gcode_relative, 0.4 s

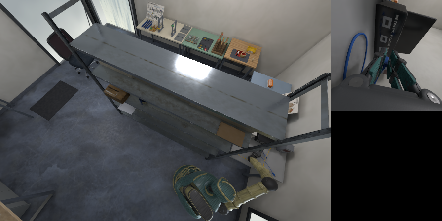R 960 -142 65, 100 -1 -9, 9 -2 100, 13. Base. Camera -221 441 1776, 26 33 -91, 80 -60 2

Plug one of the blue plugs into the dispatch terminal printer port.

G91 G1 X-9.6 Y13.6 Z-8.6 A-1.9 B-0.6 C3.9 S0.0
